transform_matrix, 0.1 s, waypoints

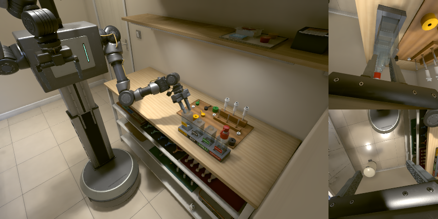R 373 -103 510, 0 0 -100, 0 100 0, 110. L 559 436 179, 59 1 -81, 3 100 4, 31. Base. Camera 1085 -206 819, -60 52 -61, 67 74 -2
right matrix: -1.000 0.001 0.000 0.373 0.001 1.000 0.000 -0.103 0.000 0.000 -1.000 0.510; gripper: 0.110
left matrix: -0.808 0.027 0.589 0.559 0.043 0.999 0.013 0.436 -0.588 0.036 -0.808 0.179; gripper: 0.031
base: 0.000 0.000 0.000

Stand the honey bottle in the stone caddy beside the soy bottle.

right matrix: -1.000 0.001 0.000 0.373 0.001 1.000 0.001 -0.102 0.000 0.001 -1.000 0.509
left matrix: -0.817 0.027 0.576 0.562 0.035 0.999 0.002 0.439 -0.576 0.022 -0.817 0.177; gripper: 0.024
